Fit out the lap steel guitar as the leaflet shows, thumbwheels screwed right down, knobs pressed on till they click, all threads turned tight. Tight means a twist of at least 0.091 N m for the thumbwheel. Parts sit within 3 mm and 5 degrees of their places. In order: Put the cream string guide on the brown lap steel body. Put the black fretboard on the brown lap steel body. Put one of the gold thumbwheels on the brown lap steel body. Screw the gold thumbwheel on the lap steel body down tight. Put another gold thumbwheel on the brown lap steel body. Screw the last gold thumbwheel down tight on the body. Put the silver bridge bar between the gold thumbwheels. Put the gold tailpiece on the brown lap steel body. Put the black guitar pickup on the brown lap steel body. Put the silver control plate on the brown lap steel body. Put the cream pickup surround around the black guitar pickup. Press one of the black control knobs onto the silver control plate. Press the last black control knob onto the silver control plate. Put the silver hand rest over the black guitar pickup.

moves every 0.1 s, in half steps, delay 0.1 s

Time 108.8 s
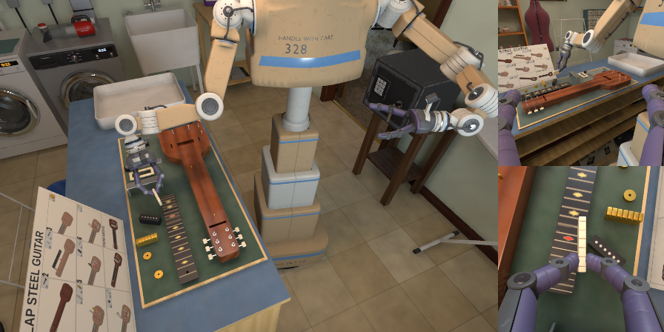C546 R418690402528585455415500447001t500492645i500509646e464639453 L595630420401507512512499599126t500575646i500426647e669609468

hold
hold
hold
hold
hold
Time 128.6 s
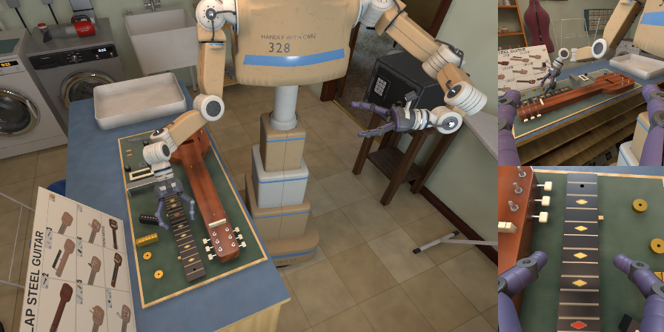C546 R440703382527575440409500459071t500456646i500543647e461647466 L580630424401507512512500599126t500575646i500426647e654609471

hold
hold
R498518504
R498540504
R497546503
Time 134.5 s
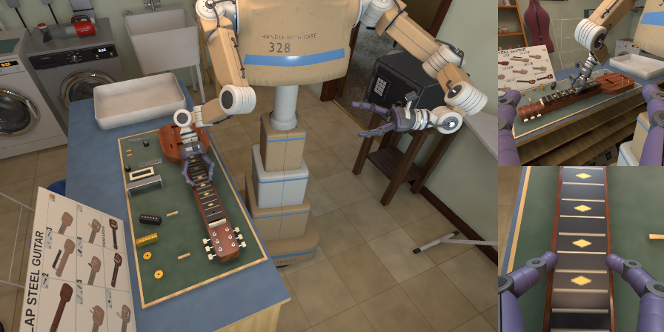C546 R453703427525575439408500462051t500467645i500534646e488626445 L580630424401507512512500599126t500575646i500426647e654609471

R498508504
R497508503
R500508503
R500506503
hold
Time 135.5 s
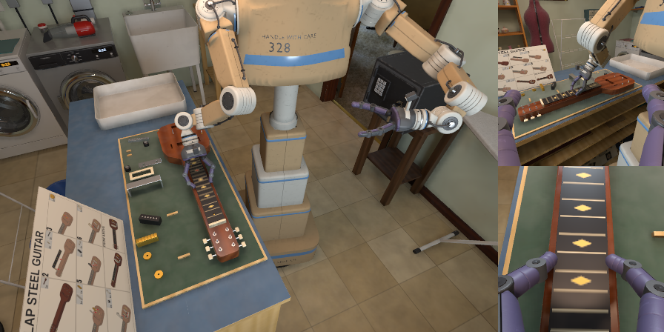C546 R453706427525576439408500462051t500467645i500534646e489628447 L580630424401507512512500599126t500575646i500426647e654609471

hold
Rt500525492i500462486
Rt500508499i500488498
Rt500499500i500501500
Rt500497500i500503500
Rt500495500i500505500
Rt500493500i500507500
Ri500508500
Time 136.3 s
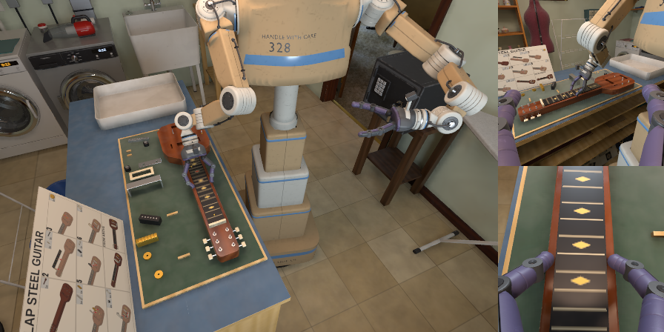C546 R453706427525576439407500462062t500460646i500539647e489628447 L580630424401507512512500599126t500575646i500426647e654609471

Rt500497500
Ri500502500
Ri500499500
Ri500498500
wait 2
R499472501
R499446501
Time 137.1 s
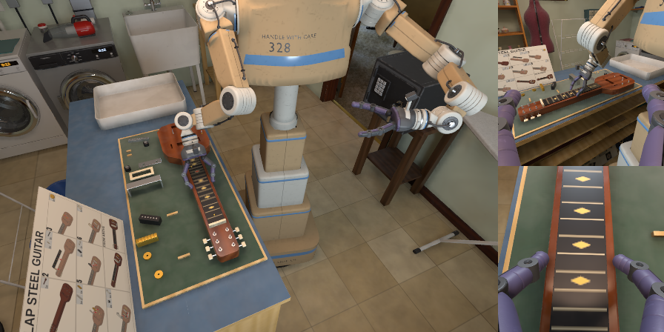C546 R452704427525576439407500462068t500457646i500542647e489627446 L580630424401507512512500599126t500575646i500426647e654609471

R500432503e508456471
R500438503e513464479
R499460501e510480490
Re507494499
R498496504499500499500
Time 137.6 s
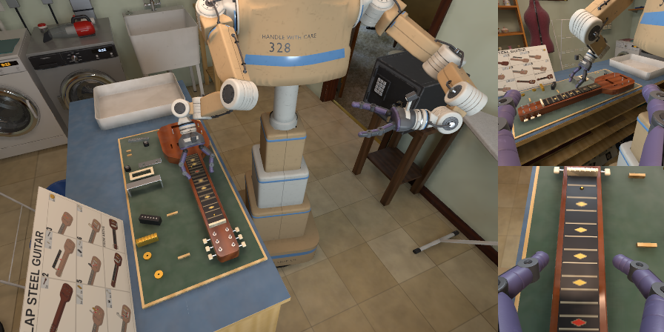C546 R453692427525576439407500462068t500457646i500542647e490619441 L581630424401507512512500599126t500575646i500426647e654609471

hold
hold
hold
B504500502
B511501507
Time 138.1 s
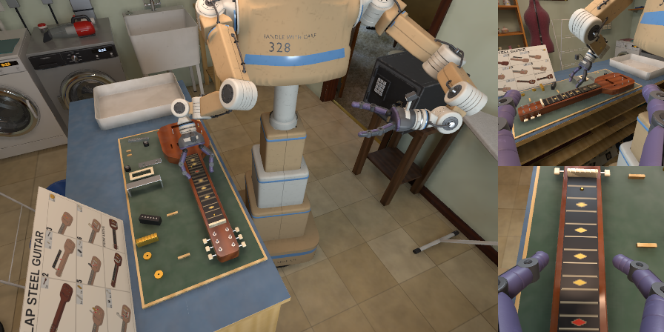C546 R453692426525575439408500462068t500457646i500542647e490619440 L581630424401507511512500599126t500575646i500426647e654609471

B519502512
B526502516
B532502519
B536503522
B539503524
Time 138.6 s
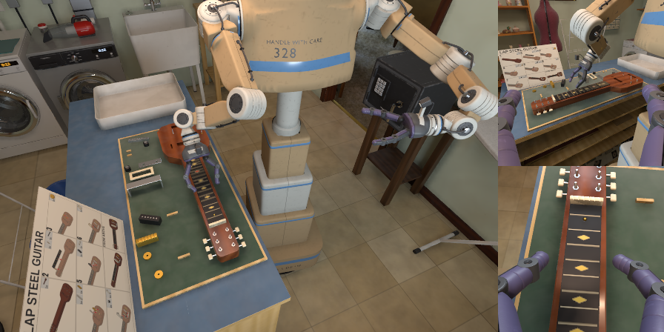C546 R462692407529575441410500456068t500457646i500542647e498619423 L589630412400507505505499600126t500575646i500426647e660608464

B540503525
R500498503 B539504524
B538504523
B533503520
B529502517
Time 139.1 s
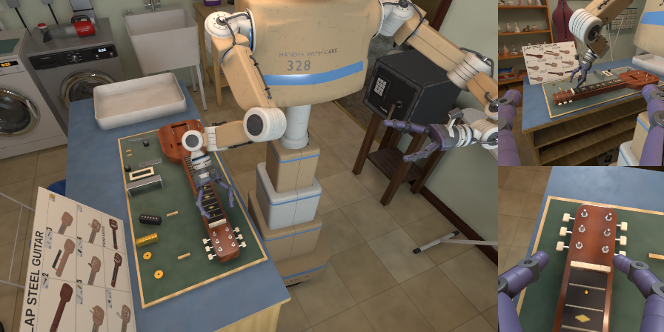C546 R476692382534575444414500449068t500457646i500542647e510619401 L603630398400507497497499600126t500575646i500426647e669609456

B522501513
B514501509
hold
hold
hold
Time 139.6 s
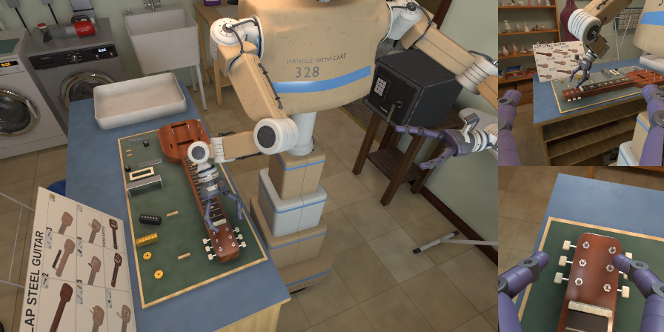C546 R481692374535575444416500446068t500457646i500542647e515618393 L608630394400507494494500600126t500575646i500426647e672609454

hold
hold
hold
hold
hold
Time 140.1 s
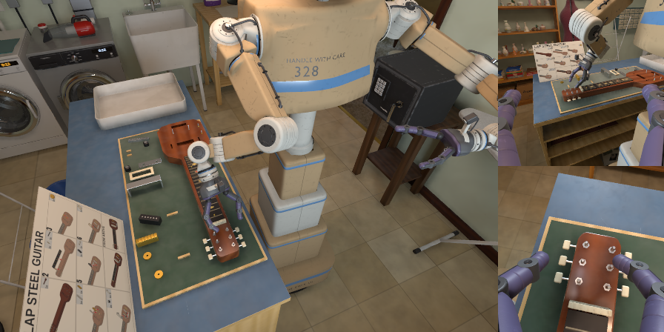C546 R481692374535575445416500446068t500457646i500542647e515619394 L608630393400507494494500600126t500575646i500426647e672609453

hold
hold
hold
Rt500495502i500504501
Rt500486503i500515502
Rt500477502i500525501
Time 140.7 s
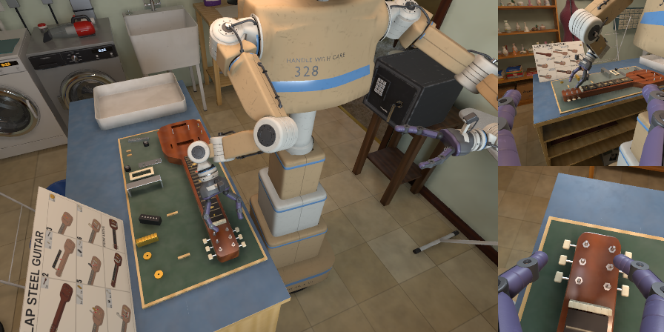C546 R481692374535575444416500446080t500451648i500547648e515619394 L607630393400507494494500600126t500575646i500426647e672609453

Rt500475499i500526499
hold
Rt500491498i500508498
Rt500497499i500503499
Rt500499499
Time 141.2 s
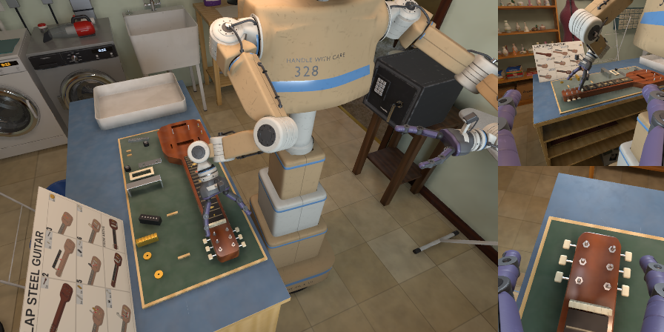C546 R481692374535575444416500446126t500425646i500573647e515619394 L607630393400507494494500600126t500575646i500426647e672609453

R499492501
R499466501
R500438503
R498432504
R497446503
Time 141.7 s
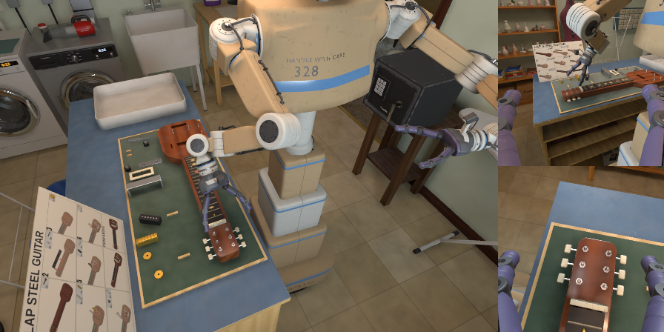C546 R481682374535575445415500447126t500425646i500574647e517613391 L607630393400507494494500600126t500575646i500426647e672609453

R499468501
R499488501
hold
hold
hold
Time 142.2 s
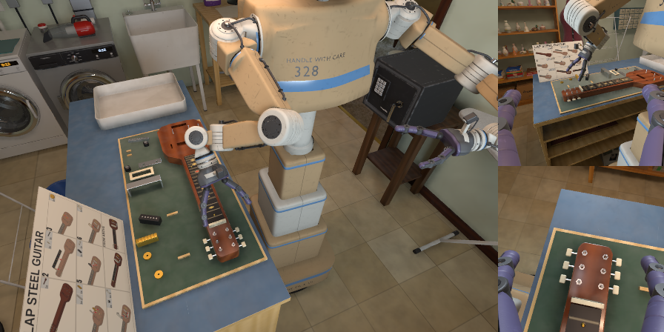C546 R481678374535575444416500446126t500425646i500574647e517611391 L607630393400507494494500600126t500575646i500426647e672609453

hold
R492498500
R476498492497502503500
R453496481494504505500
R430494472491506508500e469524496
R409488464490506510500e460536501
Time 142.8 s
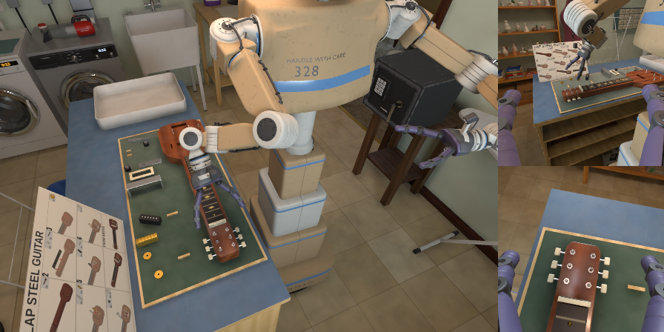C546 R472678370531574441414495449126t500425646i500574647e512614389 L608630393400507494494500600126t500575646i500426647e672609453

R394482460490506512500e452542504
R383474456490504515500e442546505
R377466453492498518500e430548510
R383460453495494518500e424548516
R391458457499490520500e421546521
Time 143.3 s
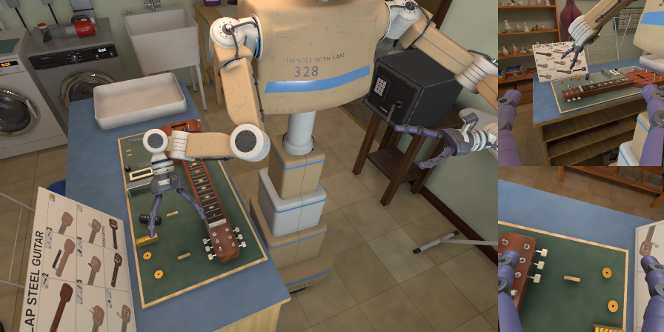C546 R442671357522574436416481449126t500425646i500574647e494626391 L607630393400507494494500600126t500575646i500426647e672609453

R405460460506484521500e418544527
R425468466516482520500e417538534
R441480475525480521500e418532538
R457496486532480520500e421524538
R468510497536484518500e426518538
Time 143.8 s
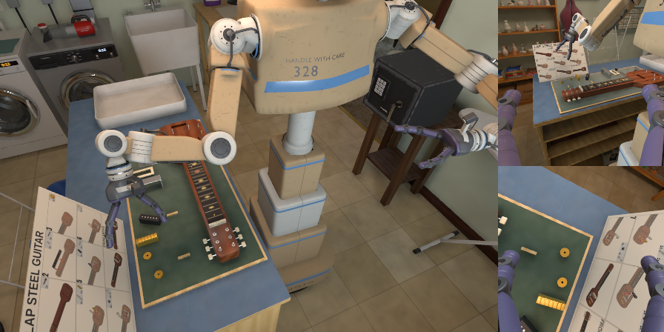C546 R423665349517588456431479431126t500425646i500574647e471636400 L607630393400507494494500600126t500575646i500426647e672609453

R474522510539488518500e436514537
R479530522539490518500e442510535
R482532531538492517500e451504532
R482530533532496514500e461500526
R483526532528498512500e467498520
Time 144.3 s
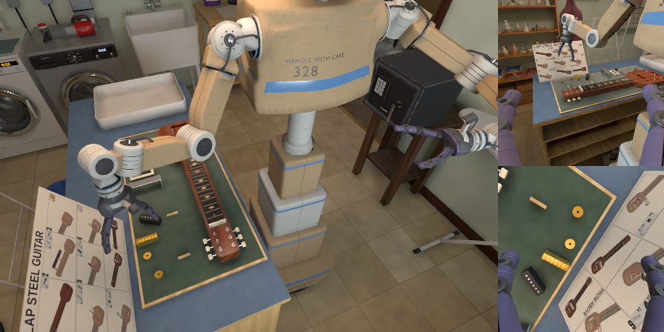C546 R416674355505599490439495421126t500425646i500574647e457638409 L607630393400507494494500600126t500575646i500426647e672609453

R488518525519500509500
R494506517511500506500
R498500510
hold
R501496501
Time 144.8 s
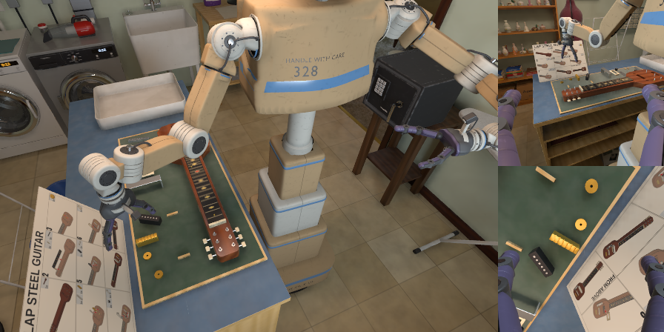C546 R414677359500600500439500420126t500425646i500574647e453638411 L607630393400507494494500600126t500575646i500426647e672609453

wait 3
R503496503
hold
R503496503
hold
hold
R503526503t500512500i500488500
R503556503t500513500
R501574504t500511500i500489500
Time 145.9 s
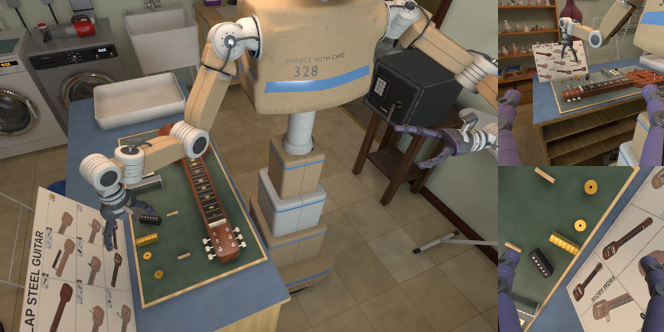C546 R415681358500600500439500420118t500432646i500567647e454639412 L607630393400507494494500600126t500575646i500426647e672609453

R501582504t500507500i500490500
R500578503t500506500i500489500
R500568503t500505500i500489500
R503556503t500506500i500489500
R503544503t500507500i500489496
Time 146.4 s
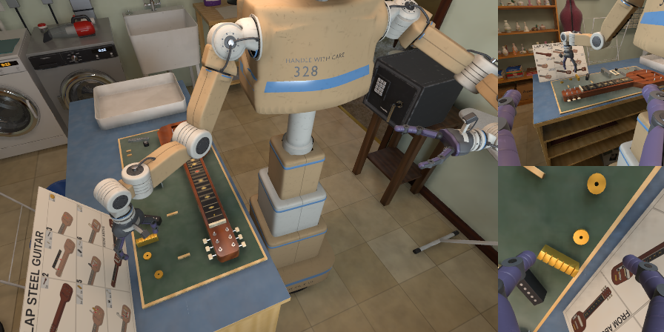C546 R415702359501600501439501420089t500444646i500551647e456640413 L607630393400507494494500600126t500575646i500426647e672609453

R501526501t500508500i500489492
R500506503t500508499i500487484
Rt500508496i500489487
Rt500508493i500490492
Rt500508491i500497498
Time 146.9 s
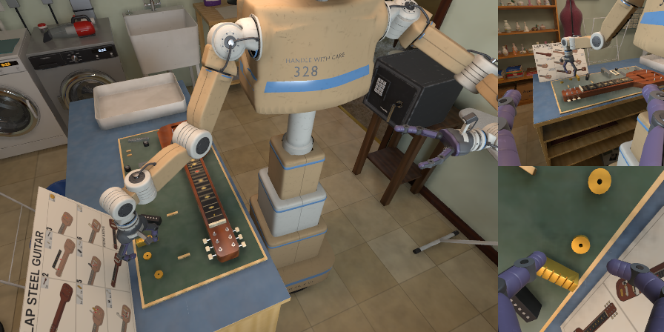C546 R415707359500600500439500420057t500457644i500531632e456640413 L607630393400507494494500600126t500575646i500426647e672609453

Rt500512488i500496500
Rt500510491i500498500
Rt500507495
Rt500501502i500497499
Rt500501503i500487495
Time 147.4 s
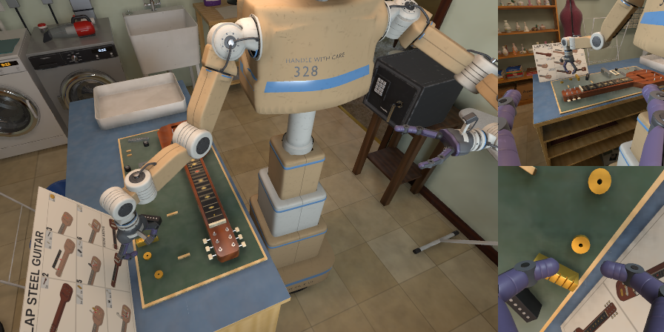C546 R415707359500600500439500420038t500471631i500526631e456640413 L607630393400507494494500600126t500575646i500426647e672609453

Rt500497500i500500499
Rt500500497i500503501
Rt500503497
R503514503
R504534502
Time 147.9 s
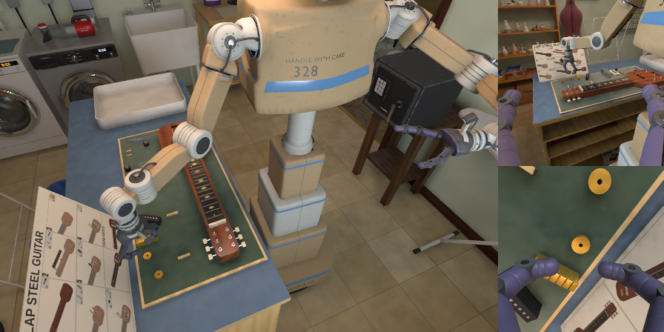C546 R415707359500600500439500420036t500472630i500525630e456640412 L607630393400507494494500600126t500575646i500426647e672609453

R504542502
R501538501
R500530503
R500522503
R501512504
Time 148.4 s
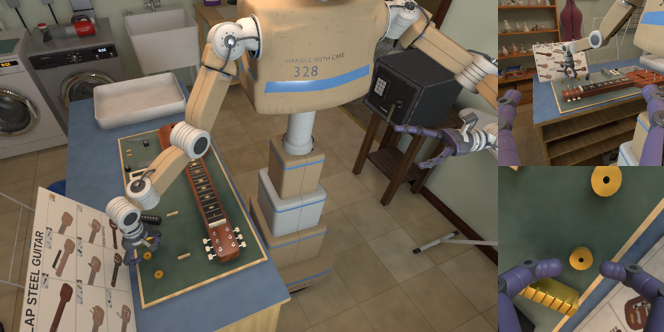C546 R415718358501600500439501420035t500474630i500525630e454637410 L607630393400507494494500600126t500575646i500426647e672609453

hold
hold
Rt500505500i500497500
Rt500506500i500495500
hold
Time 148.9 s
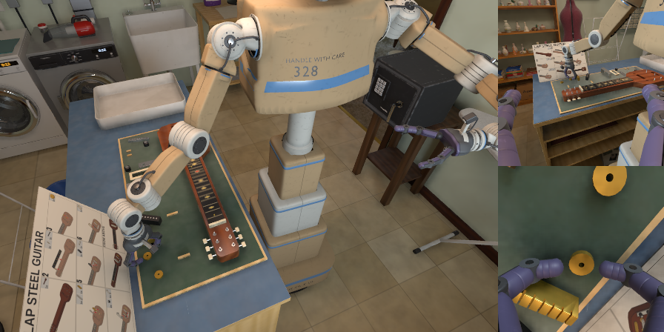C546 R415719359500600500439500420029t500478630i500523630e454638410 L607630393400507494494500600126t500575646i500426647e672609453

Rt500503500i500495500
Ri500495500
Rt500502500i500495500
Rt500503500i500495500
Rt500503500i500495500
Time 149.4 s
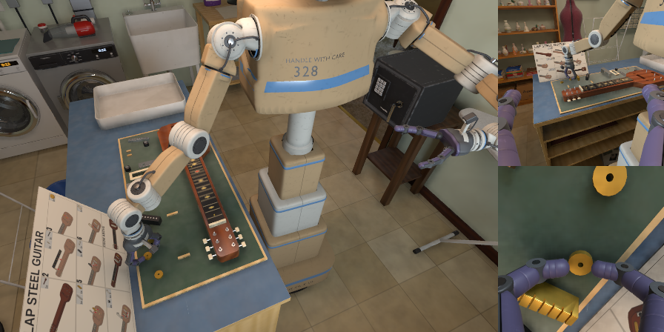C546 R415719359500600500439500420020t500481631i500517631e454638410 L607630393400507494494500600126t500575646i500426647e672609453

Rt500500499i500498499
Rt500502498i500495497
Rt500504497i500492495
R501496501
Rt500506497i500491496
hold
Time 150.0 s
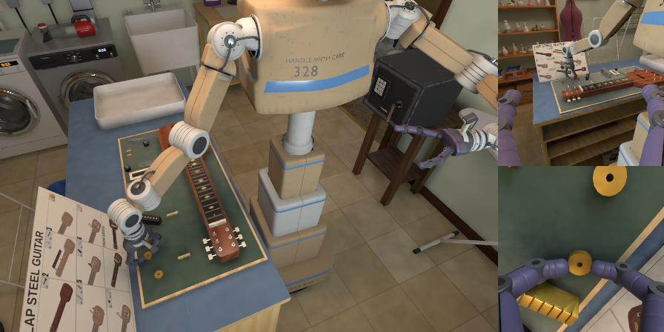C546 R415719358500600500439500420020t500480630i500517631e454637410 L607630393400507494494500600126t500575646i500426647e672609453

hold
R500488503
R500478503
R503458503
R503438503
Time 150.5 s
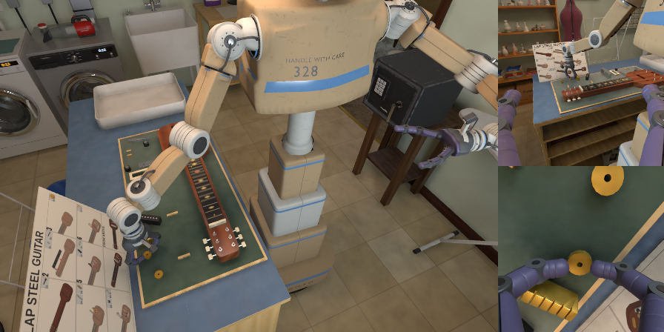C546 R415716359500600500439500420020t500480630i500517631e455639411 L607630393400507494494499600126t500575646i500426647e672609453

R503418503
R503408503
R501412501
R500424503
R500454503
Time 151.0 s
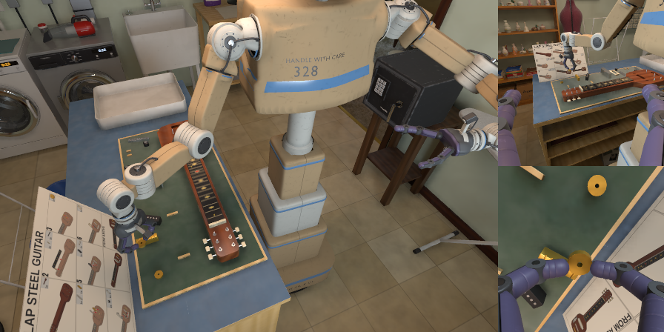C546 R415695358500600499439499420019t500480630i500517631e456641413 L607630393400507494494500600126t500575646i500426647e672609453

hold
hold
hold
B499500496
B496502484
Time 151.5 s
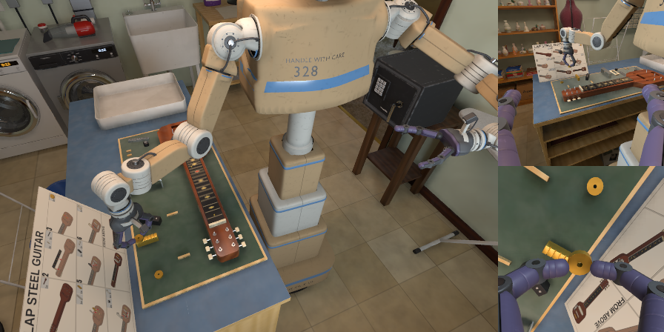C546 R415692359500600500439500420019t500480630i500517631e455640413 L607630393400507494494499600126t500575646i500426647e672609453

B492504467
B488506451
B485508440
B484508435
B484508433
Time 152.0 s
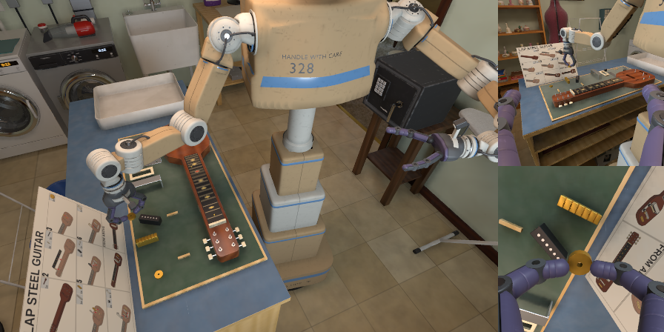C546 R399692388500600500427500431019t500480630i500517631e448640438 L594630391401507510510500599126t500575646i500426647e667609438

B485508438
B487507448
B491504463
R503496500501500501500 B494502478
hold
